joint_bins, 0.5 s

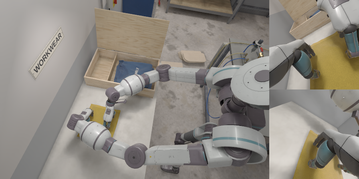R joints 66 20 -66 76 81 -64 -41, 703 86 906, -2 -1 -100, 9 100 -1, 68, tips 21 14 153, 30 102 155, 6 102 154. L joints 74 18 -61 38 94 -71 -71, 863 122 903, -3 1 -100, -18 98 2, 68, tips 21 -14 153, 30 -102 155, 6 -103 154. Torso joints 560. Base. Camera 459 533 2146, 10 -54 -84, -96 -28 6

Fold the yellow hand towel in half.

126 125 124 124 138 125 102 148 128 128 128 128 128 128 128 128 128 131 112 131 97 131 117 91 149 128 128 128 128 128 128 128 128 128 128 128 128 128
